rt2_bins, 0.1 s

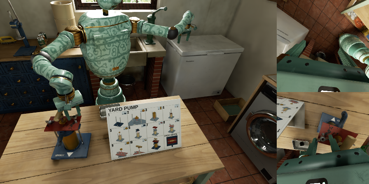R 540 -452 272, 1 1 -100, -1 -100 -1, 39. L 232 677 313, 0 0 -100, 0 -100 0, 110. Base. Camera 1117 -520 850, -60 48 -64, 59 80 4

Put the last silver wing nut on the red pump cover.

0 128 128 124 128 128 128 255 128 128 128 128 128 128 0 128 128 128
